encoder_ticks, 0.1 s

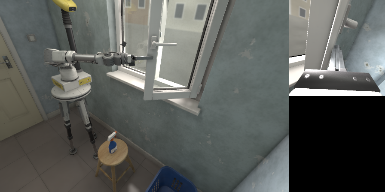R joints 38 65 83 74 -135 -9 -122, 771 164 1386, 72 69 6, 66 -71 23, 0. Torso joints 390. Camera 1188 -481 1616, -48 69 -55, 80 60 6
2478,2790,2997,2894,507,1945,659,0,390

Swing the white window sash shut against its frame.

2499,2807,3062,2990,499,2010,613,0,390
